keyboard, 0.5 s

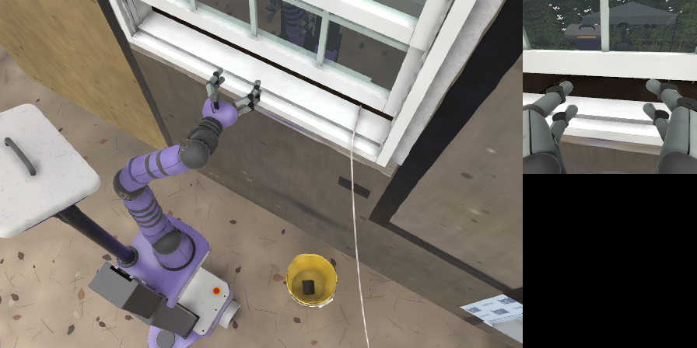R -92 966 708, 41 8 91, 91 -3 -41, 95, tips 18 -56 147, 18 55 147, -18 55 147, -18 -55 147. Camera 2676, -3 91 41, 100 3 0

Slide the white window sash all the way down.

> a57 r60 w100 i5 e6 l1
